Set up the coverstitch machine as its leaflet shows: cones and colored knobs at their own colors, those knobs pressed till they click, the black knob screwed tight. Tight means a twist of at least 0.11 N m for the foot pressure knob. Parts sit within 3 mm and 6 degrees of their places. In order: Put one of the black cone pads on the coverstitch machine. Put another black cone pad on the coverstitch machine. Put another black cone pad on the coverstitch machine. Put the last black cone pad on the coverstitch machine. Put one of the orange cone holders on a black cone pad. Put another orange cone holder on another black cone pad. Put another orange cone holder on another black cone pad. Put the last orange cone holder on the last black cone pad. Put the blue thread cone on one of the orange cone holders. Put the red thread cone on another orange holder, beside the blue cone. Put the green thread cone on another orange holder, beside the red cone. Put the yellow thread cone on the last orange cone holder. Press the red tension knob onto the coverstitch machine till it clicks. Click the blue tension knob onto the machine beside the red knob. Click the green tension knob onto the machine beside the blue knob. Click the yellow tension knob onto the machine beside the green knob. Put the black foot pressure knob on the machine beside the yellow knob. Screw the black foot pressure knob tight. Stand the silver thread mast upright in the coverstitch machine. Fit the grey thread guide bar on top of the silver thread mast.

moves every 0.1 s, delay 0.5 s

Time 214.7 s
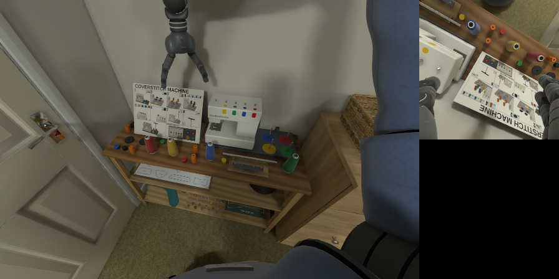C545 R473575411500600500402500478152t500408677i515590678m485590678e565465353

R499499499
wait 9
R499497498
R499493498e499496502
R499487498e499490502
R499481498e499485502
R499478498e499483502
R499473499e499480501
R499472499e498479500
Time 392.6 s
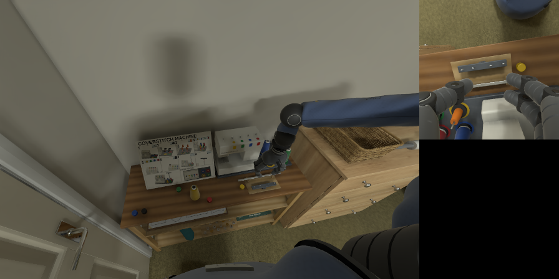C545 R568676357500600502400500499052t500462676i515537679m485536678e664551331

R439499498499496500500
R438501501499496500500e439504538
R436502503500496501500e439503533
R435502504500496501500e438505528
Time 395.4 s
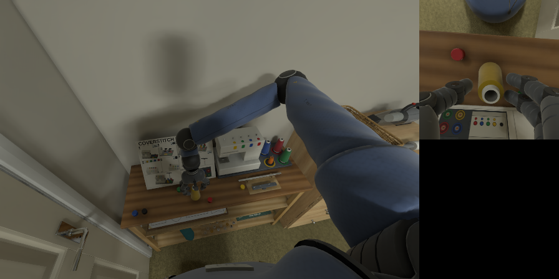C545 R480697349500600500402500480052t500462676i515537679m485536678e572568382

Rt500505500i500494500m500495500
Rt500506500i500494500m500495500
Rt500506500i500494500m500495500
Rt500506500i500494500m500495500
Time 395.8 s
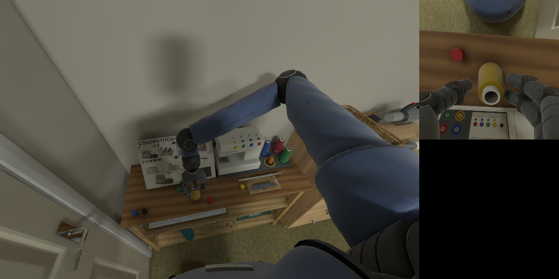C545 R480697349500600500402500480050t500463677i515536679m485536678e572568382

Rt500501500i500494500m500499500
Rt500505498i500496498m500497499
Rt500510497i500494498m500493498
Rt500512496i500493497m500492497
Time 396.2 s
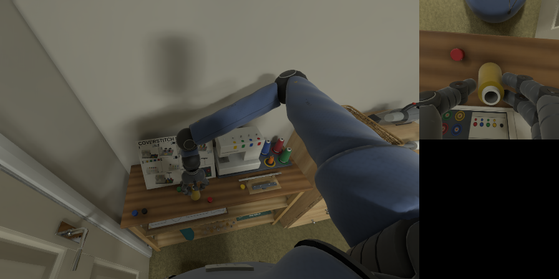C545 R480697349500600500402500480037t500469677i515529679m485530678e572568382

Rt500509497i500494498m500494498
Ri500493498
R499497499m500493498
R499491499
R501484499t500509497
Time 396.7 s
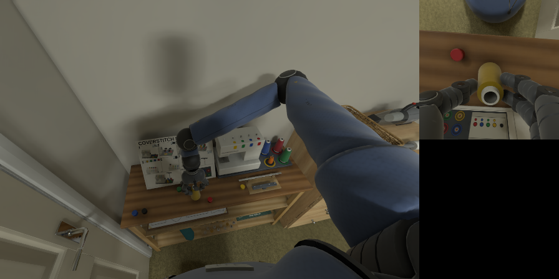C545 R481697349500600500402500480033t500472677i515526678m485528678e572568382

R511479501500499500500
R523477504500498500500t500510497i500492498m500492498
R539480511500497500500t500511497i500491498m500491498e548482492
R551485515500496500500i500491497e562483487
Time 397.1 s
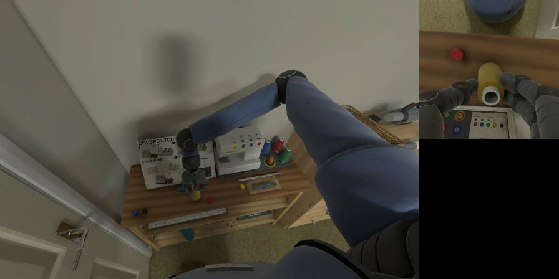C545 R480696349500600500402500480032t500472676i515527678m485528678e572568382

R558487518500495500500e567485481
R560488518500495500500e570484477
R560487520500495500500
R560488519500494499500
